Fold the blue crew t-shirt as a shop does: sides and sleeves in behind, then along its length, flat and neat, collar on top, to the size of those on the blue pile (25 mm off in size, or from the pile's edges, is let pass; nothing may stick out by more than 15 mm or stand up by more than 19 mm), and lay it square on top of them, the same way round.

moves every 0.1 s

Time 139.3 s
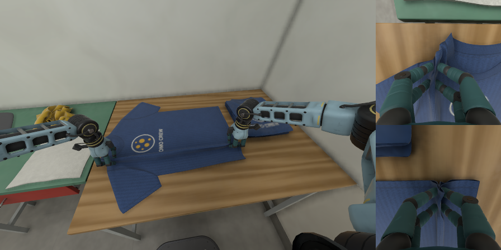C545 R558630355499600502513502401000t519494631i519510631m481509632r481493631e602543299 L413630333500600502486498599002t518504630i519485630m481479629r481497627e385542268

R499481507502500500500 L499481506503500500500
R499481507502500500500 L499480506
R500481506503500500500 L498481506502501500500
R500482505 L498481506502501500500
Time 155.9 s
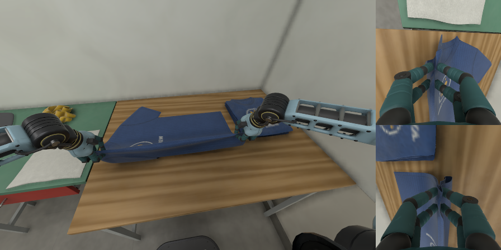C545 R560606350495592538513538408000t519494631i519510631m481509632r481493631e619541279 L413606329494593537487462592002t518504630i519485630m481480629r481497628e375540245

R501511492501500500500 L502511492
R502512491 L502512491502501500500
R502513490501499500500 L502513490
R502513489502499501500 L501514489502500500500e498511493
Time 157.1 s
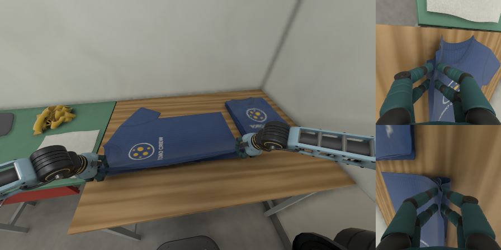C545 R561620339493591542513542410000t519494631i519510631m481509632r481493631e623548271 L415621318494590542487457590002t518504630i519485630m481480629r481497628e373548237

R503516479502500500500 L503516479502500500500
R503515479502500500500 L503516479502500500500
R503514480502500501500 L503514480502500500500
R503512481502500500500 L503512480502500500500
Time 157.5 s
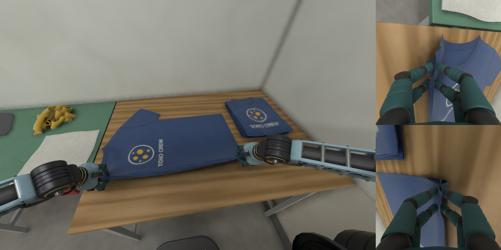C545 R562626333493590544513544411000t519494631i519510631m481509632r481493631e624550266 L416626312494590544487455589002t518504630i519485630m481480629r481497628e373550232

R503510482 L502510481502500500500
R503509482501500500500 L502508483
R502507483 L502507484
R502506485501500500500 L502506485501500501500
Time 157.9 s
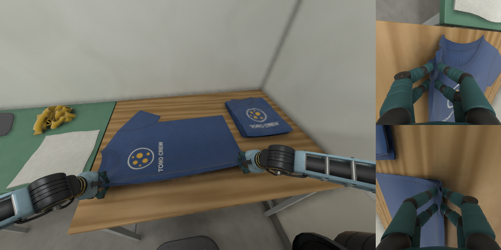C545 R563629328493589545513546412000t519494631i519510631m481509632r481493631e625552262 L416629306494589546487454588002t518504630i519485630m481480629r481497628e373552227

R502505486501500500500 L502505486
R502504487 L502504487
R502503488501500500500 L502503488501501500500
R502503489e502499493 L502503489
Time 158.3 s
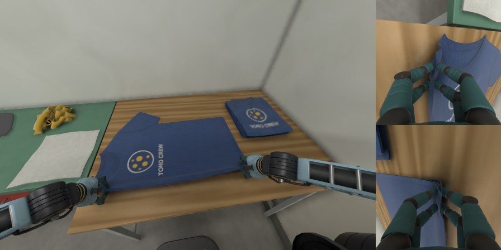C545 R563630324493588546513547412000t519494631i519509631m481509632r481493631e626552259 L417630302493588546488453588002t518504630i519485630m481480629r481497628e373552224

Re502499495
hold
L500500497
hold
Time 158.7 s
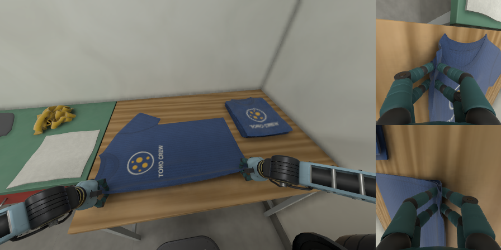C545 R564631322493588546513547413000t519494631i519509631m481509632r481493631e626552258 L417631301494588547488453587002t518504630i519485630m481480629r481497628e373553223

hold
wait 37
Li500533481
Rt500519489i500473483m500471481r500527482 Lt501484491i500528486m500522491r500483487
Rt500502496i500492494m500491493r500508493 Lt501501498i500511495m500510497r500503498
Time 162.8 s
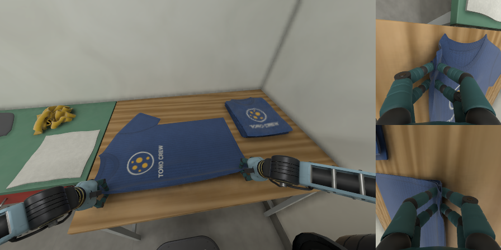C545 R564631322493588546513547413000t519494631i519509631m481509632r481492631e626552257 L417631301494588547488453587002t518504630i519486630m481480629r481497628e373553222

Rt500485499i500511500m500511499r500487499 Lt500517501i500494500m500498501r500523503
Rt500481500i500516501m500517500r500482500 Lt500521501i500488501m500493502r500527503
Rt500482501i500518502m500519501r500480501 Lt500520501i500486502m500491503r500527503
Rt500492501i500510501m500510501r500490501 Lt500509500i500492501m500494501r500513501
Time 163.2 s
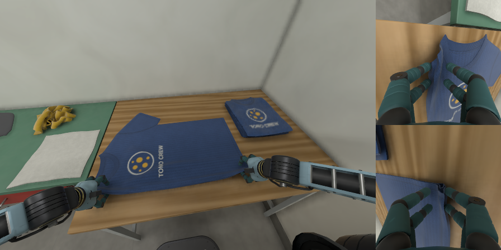C545 R564631322493588546513547413030t519476631i519522631m481523631r481477631e626552258 L417631301494588547488453587031t518524631i519477631m481476631r481522631e373553222

Rt500498500i500504500m500503500r500497500 Lt500502500m500498500r500504500
Rt500501500 Lt500498500r500499500
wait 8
R500499496498500500500 L500500497498499500500
R501499493496500500500 L501499494496499499500
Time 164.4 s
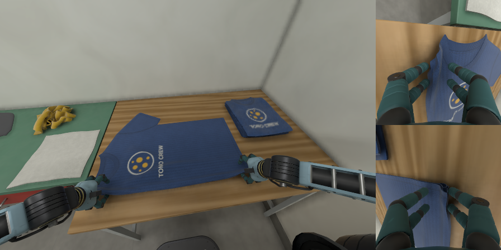C545 R564631322493588546513547412035t519474631i519526631m481526631r481474631e626552257 L417631300494588546488453588035t518525631i519474631m481474631r481526631e373553223

R501499490494500500500i500499500 L501499491494500499500
R502498489492500499500 L502498489492500499500
R502498488491501498500 L502498488491500499500
R502497488490501498500 L502497488490500499500
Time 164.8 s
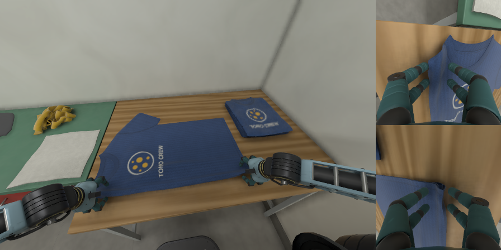C545 R564631319494592539513540409035t519474631i519525631m481526631r481474631e626552257 L417631297495592539487460591035t518525631i519474631m481474631r481526631e373552222

R501496490488500498500 L502496489488500498500
R501495492487500498500 L501495492488500498500
R500494495487500498500 L500494495487500498500
R500492497488500498500 L500492497488500498500
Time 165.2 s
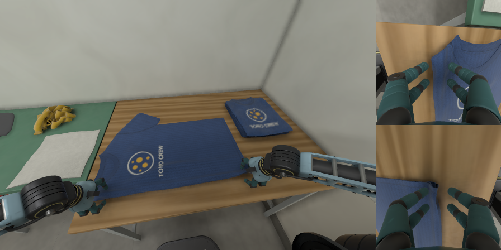C545 R565629316496596527513527405035t519474631i519525631m481526631r481474631e626552260 L418630294496596527486473595035t518525631i519474631m481474631r481526631e373552224

R500488499489500499500 L501488499488500498500
R499484501489500499500 L501484500489500499500
R500480502489500499500 L500480502489500499500
R499477503490500498500 L499477503490500499500
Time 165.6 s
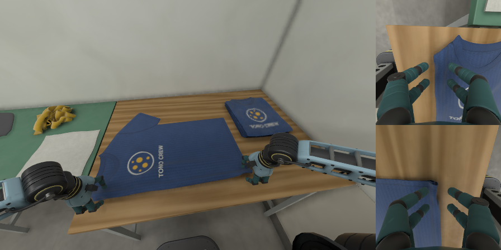C545 R565626316497599516513516402035t519474631i519525631m481526631r481474631e625550263 L418626294498599516486484598035t518525631i519474631m481474631r481526631e373550229

R499476504490500498500 L499475505490500498500
R499475505491500499500 L499475506491500499500
R499476506492500499500 L500476506492500499500
R499478507493500499500 L500478506493500499500
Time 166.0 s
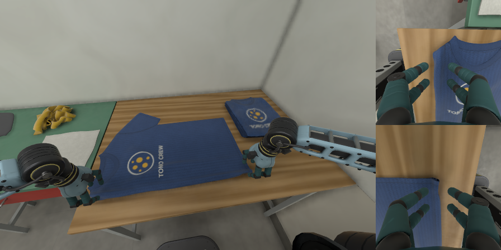C545 R564617317499600505514505401035t519474631i519525631m481526631r481474631e624549268 L418618296499600505486495599035t518525631i519474631m481474631r481526631e373548233

R499483505495500499500 L500483505495500499500
hold
hold
hold
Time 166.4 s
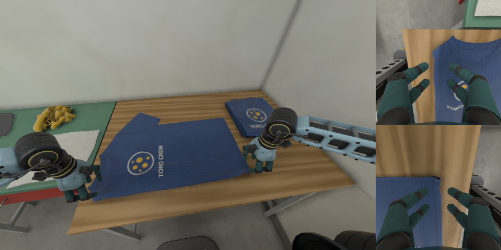C545 R564613319500600500514500401035t519474631i519525631m481526631r481474631e623547270 L418614297500600500486500599035t518525631i519474631m481474631r481526631e373547235

hold
hold
B502500500
B511500500
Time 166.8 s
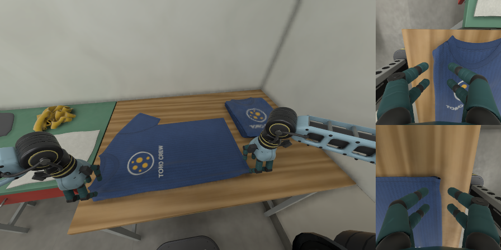C545 R564613319500600500514500401035t519474631i519525631m481526631r481474631e623547271 L418613297500600500486500599035t518525631i519474631m481474631r481526631e373547236

B524500500
B534500500
B535500500
B526500500
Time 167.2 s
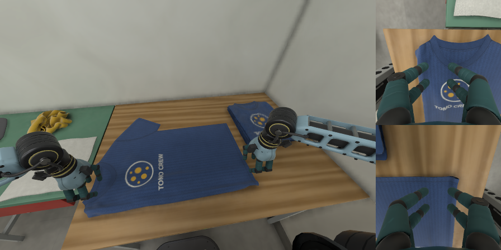C545 R564614318500600500514500401035t519474631i519525631m481526631r481474631e623547267 L418614297500600500486500599035t518525631i519474631m481474631r481526631e374547233

B512500500
hold
hold
hold
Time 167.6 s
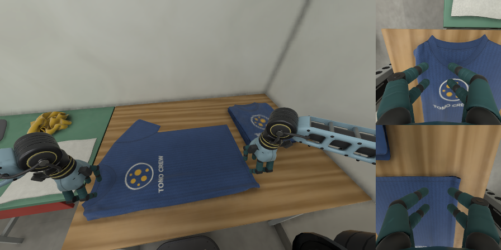C545 R564613319500600501514501401035t519474631i519525631m481526631r481474631e623548271 L418613297500600501485499599035t518525631i519474631m481474631r481526631e373547236

hold
hold
hold
hold
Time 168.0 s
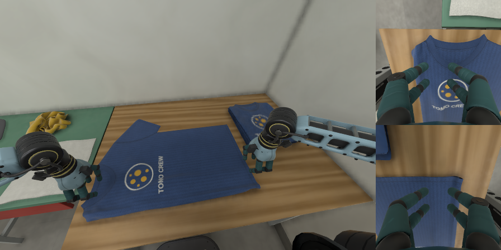C545 R564613318500600500514500401035t519474631i519525631m481526631r481474631e623547270 L418614297500600500486500599035t518525631i519474631m481474631r481526631e373547235

R499499505t500494500i500507500m500506500r500494500 L499499505t500506500i500494500m500494500r500506500
R496500516t500487500i500514500m500513500r500487500 L497500515t500514500i500487500m500487500r500513500
R494501525 L496501524
R493501530500499500500 L495501529
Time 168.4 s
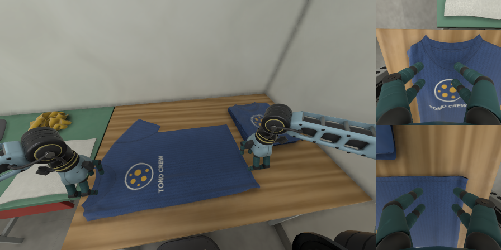C545 R563614324500600500514500401058t519463631i519537631m481536631r481463631e621547274 L417614302500600500485500599058t518538631i519463631m481464631r481536631e373546239

R493500533 L495500532t500502500
R493500535 L494500533501499500500
R492501538 L494501536
R492503540501499500500 L494502538
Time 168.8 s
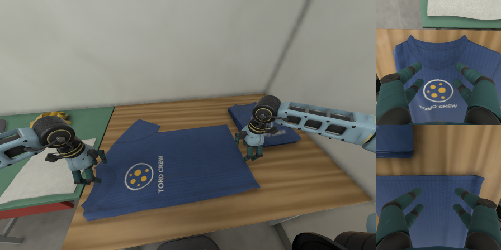C545 R561614335500600499515499401061t519462631i519539631m481538631r481461631e617545283 L415614313500600500485500599061t518539631i519462631m481462631r481538631e375544248

R491503542 L494503539
R492504542e476496529 L494504539e512494531
R492505541501499500500 L494505538501499500500
R493507539 L494506536
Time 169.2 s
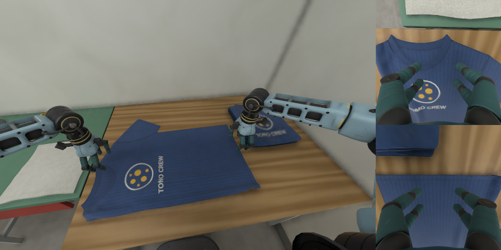C545 R558615349500600499516499401061t519462631i519539631m481538631r481461631e609544292 L413616325501600499484501599061t518539631i519461631m481462631r481538631e379543257

R493510537 L495510534
R493514535 L496514532
R494517532 L496517529
R495519529 L496518527
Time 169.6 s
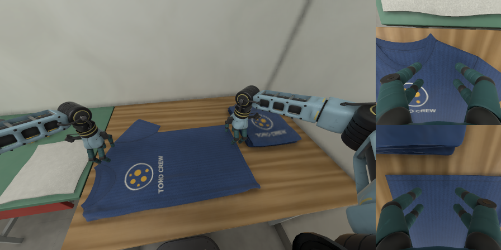C545 R556620360500600499516499401061t519462631i519539631m481538631r481461631e601546300 L412620336501600499484501599061t518539631i519461631m481462631r481538631e384544266

R496518526 L496518523501499501500
R497516522502499500500 L497517519
R498511514 L498512513
hold
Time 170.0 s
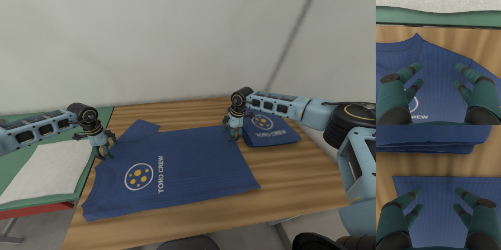C545 R555625367500600500517500401061t519462631i519539631m481538631r481461631e595548304 L411625342500600500483500599061t518539631i519461631m481462631r481538631e388546272

hold
hold
hold
R500503500 L501502499
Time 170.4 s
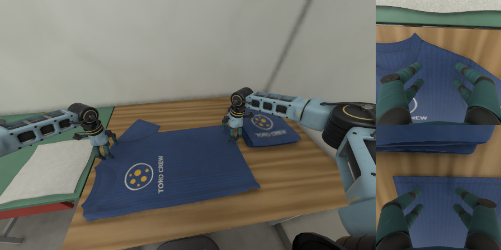C545 R555625367500600501517501401061t519462631i519539631m481538631r481461631e595549304 L410625342500600500483500599061t518539631i519461631m481462631r481538631e388547272

R501506500 L501505500
R501510500 L501509500
R501512499 L501511501500501500500
R501513499500501500500 L502513501
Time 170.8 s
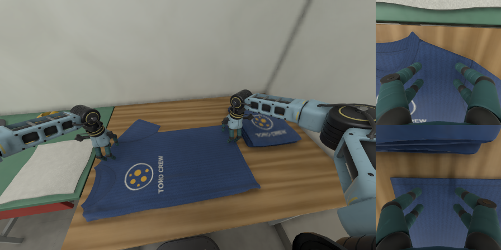C545 R555629367500600501517501401061t519462631i519539631m481538631r481461631e594550304 L411628343500600500484500599061t518539631i519461631m481462631r481538631e389548273

R501513499 L501513501
R501512500 L501512501
R501510500 L501510501
R501507499 L501506500
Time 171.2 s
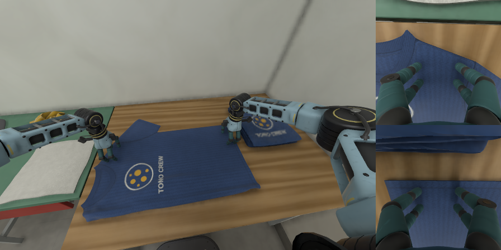C545 R555632367500600500516500401061t519462631i519539631m481538631r481461631e593552305 L411632343500600500484500599061t518539631i519461631m481462631r481538631e390550274

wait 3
L500500499
hold
hold
R500500499 L500500499
R500501499 L500501499
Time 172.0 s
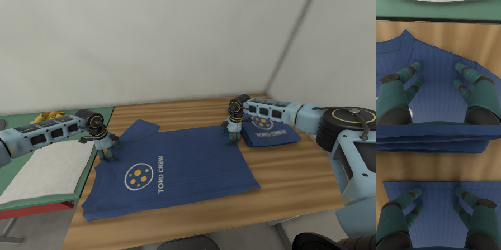C545 R556633367500600500516500401061t519462631i519539631m481538631r481461631e593552305 L411633343500600500484500599061t518539631i519461631m481462631r481538631e390550275

R500503499 L500503499
R500503499 L501503499
R500503499 L501503499
R500503499 L501503499
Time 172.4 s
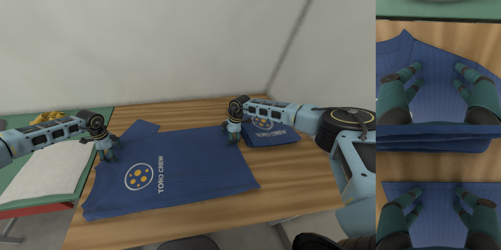C545 R556634367500600500516500401061t519462631i519539631m481538631r481461631e593553305 L411634344500600500484500599061t518539631i519461631m481462631r481538631e390551275

R500503499 L500503499
R500503499 L500504499
L500504499
R500502499
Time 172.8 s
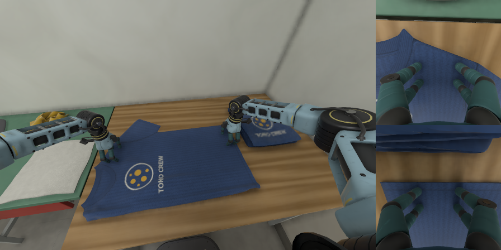C545 R556635368500600500516500401061t519462631i519539631m481538631r481461631e592553306 L411635344500600500484500599061t518539631i519462631m481462631r481539631e391551276

Rt500499500 L500503499
Lm500499501
R500503499m500501500 L500502499
Li500499500m500498501
hold
Rt499500500 Lm500498500
hold
Lr500501500
hold
Rr500500501
Rt501505500i500495500m500495500r500505500 Lt500495500i500505500m500504500r500495500
Lm500505500
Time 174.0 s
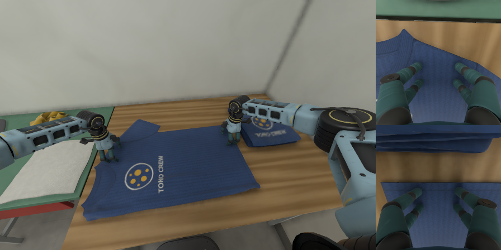C545 R556634368500600500516500401058t518463631i519538631m481538631r481462631e592553306 L411635344500600500484500599058t518537631i519463631m481462631r481538631e391551276

R500502499t500505500i500495500m500495500 Lt500495500i500505500r500495500
Rt500505500i500495500m500495500r500505500 Lt500495500i500505500m500505500r500495500
Rt500505500i500495500m500495500r500505500 Lt500495500i500505500m500505500r500495500
Rt500505500i500495500m500495500r500505500 Lt500495500i500505500m500505500r500495500
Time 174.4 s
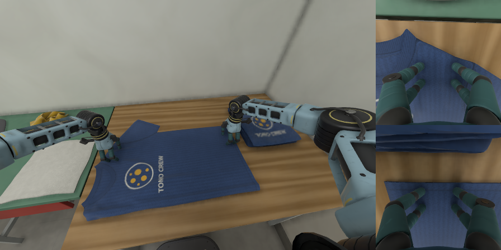C545 R556634368500600500516500401049t519469631i519534631m481534631r481467631e592553306 L411634344500600500484500599049t518532631i519467631m481466631r481533631e391551276

R500503499t500505500i500495500m500495500r500505500 Lt500495500i500505500m500505500r500495500
Rt500505500i500495500m500495500r500505500 Lt500495500i500505500m500505500r500495500
Rt500505500i500495500m500495500r500505500 Lt500495500i500505500m500505500r500495500
Rt500505500i500501500m500501500r500505500 Lt500495500i500499500m500501500r500495500
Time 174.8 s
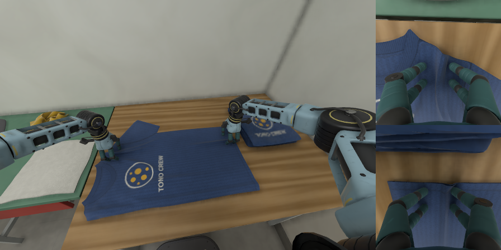C545 R556634368500600500516501401041t519474631i519531631m481530631r481471631e593553306 L411634344500600500484500599041t518527631i519470631m481470631r481529631e391551276

R500502500t500505500m500501500r500505500 Lt500495500i500499500m500499500r500495500
Rt500505500r500505500 Lt500495500r500495500
R500503499t500505500i500501500r500505500 Lt500495500r500495500
Rt500505500r500505500 Lt500495500r500495500
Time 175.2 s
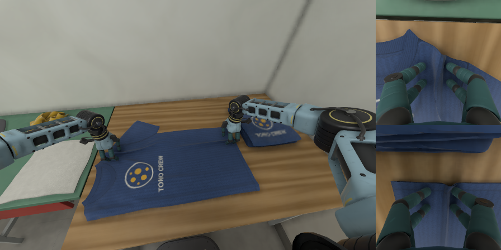C545 R556634368500600501516501401036t519480631i519532631m481532631r481477631e592553306 L411634344500600500484500599036t518521631i519469631m481469631r481524631e391551276

Rt500505500r500505500 Lt500495500r500495500
R500502498t500505500r500505500 Lt500495500r500495500
Rt500505500r500505500 Lt500495500r500495500
Rt500505500r500505500 Lt500495500r500496500
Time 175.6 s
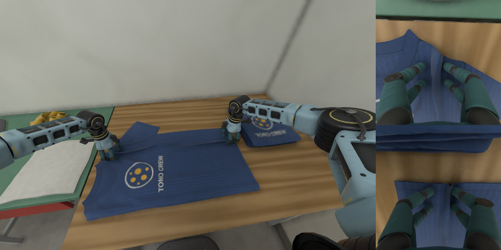C545 R555634368500600501516501401030t519486631i519532631m481532631r481482631e593553306 L411634344500600500484500599030t518515631i519469631m481469631r481518631e390551276

Rt500505500r500505500 Lt500495500r500496500
R500503499t500505500r500505500 Lt500495500r500496500
Rt500505500r500505500 Lt500495500r500496500
Rt500505500r500504500 Lt500495500r500496500
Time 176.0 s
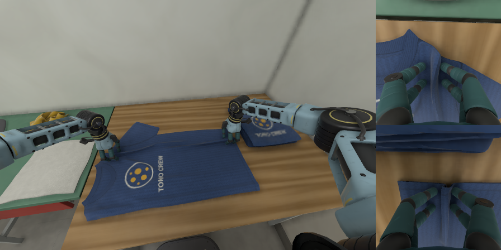C545 R555634368500600501516501401024t519492631i519532631m481532631r481488631e593553306 L411634344500600500484500599024t518510631i519469631m481469631r481514631e391551276

R500502498t500505500r500504500 Lt500495500r500496500
Rt500505500r500504500 L500503499t500495500r500496500
Rt500505500r500504500 Lt500495500r500499500
Rt500505500r500504500 Lt500495500r500502500
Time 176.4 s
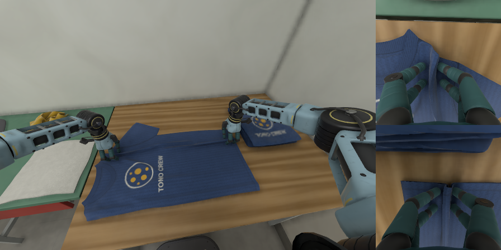C545 R555634368500600501516501401019t519497631i519532631m481532631r481492631e593553306 L411634344500600500484500599018t518503631i519469631m481469631r481510630e391551276

R500503499t500503500r500504500 Lt500497498i500506499m500506499r500496498
Rr500504500 Lt500490494i500521495m500521495r500482492
Rr500504500 L500502499t500483489i500533489m500533489r500472484
Rr500504500 Lt500483489i500532487m500532487r500473483
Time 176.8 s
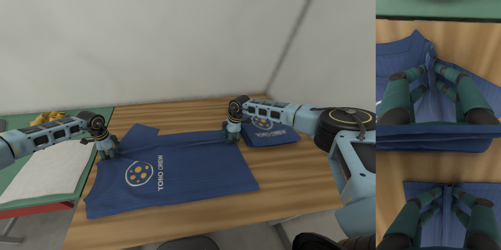C545 R556634368500600501516501401017t519500631i519532631m481532631r481496631e593553306 L411635344500600500484500599001t518497627i519480629m481482628r481499626e391551276

R500502498r500504500 L500501500t500484490i500528487
Rt500508496i500486498m500486497r500511494 L500502500m500525488
R500503498t500516491i500473493m500473492r500521486 Lr500478485
Rt500520486i500464486m500464486r500528478 Lt500484490
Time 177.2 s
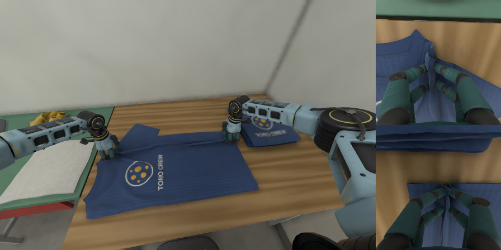C545 R555635368500600500516500401002t519506628i519525630m481523629r481505626e592553306 L411635344500600500484500599000t518497628i519480629m481482628r481499626e391551276

Rt500515489i500469487r500523482
Lm500526488
hold
R500503499 L500503499
Lt500483490
hold
L500502500i500529487
Lt500483489i500529486m500527487r500478484
hold
L500503499i500530486
R500502500500500500500
hold
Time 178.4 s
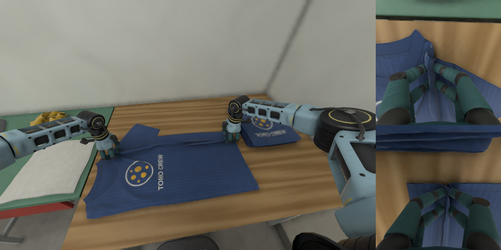C545 R555635368500600500516500401002t519506628i519524630m481522629r481505626e592553306 L411635344500600500484500599000t518496628i519479629m481482629r481499626e391551276

R500503500 L500502499
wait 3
L500503500
R500502499
hold
R500503499 L500502499
hold
hold
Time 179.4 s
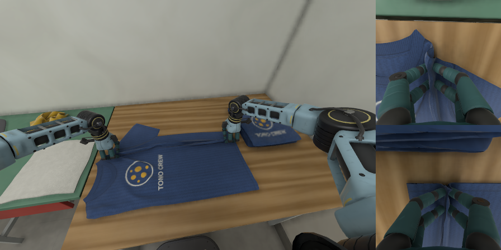C545 R555635368500600500516500401002t519506628i519524630m481522629r481505626e592553306 L411635344500600500484500599000t518496628i519479629m481482629r481499626e391551276

L500503499
hold
R500502499
L500502499
hold
R500503499
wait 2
R501500497 L500499497
R501496494 L501496494
R502492492500499500500 L501492492500500499500
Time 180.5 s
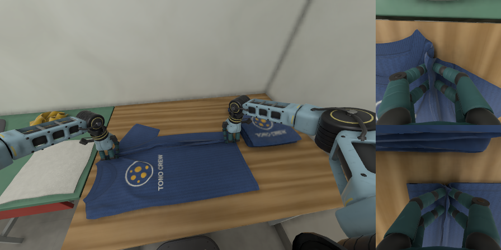C545 R556634367500600500516500401002t519506628i519524630m481522629r481505627e593553305 L411634343500600500484500599000t518496628i519479630m481482629r481499626e390551275

R502489490499500500500 L501489490r500477484
R502486489 L501486489
R502486488499500500500 L501486488499500500500
R503486488 L501485488
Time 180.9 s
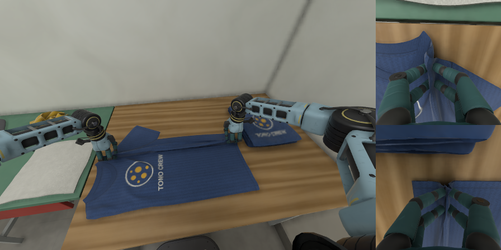C545 R556630364500600499516499401002t519506628i519524630m481522629r481505627e596551303 L412630340500600500484500599000t518496628i519479630m481481629r481498627e388549272

R503485487499499500500 L502485488
R503484487 L502484487498500499500
R502484486498499500500 L502483486
R503483485 L502483485
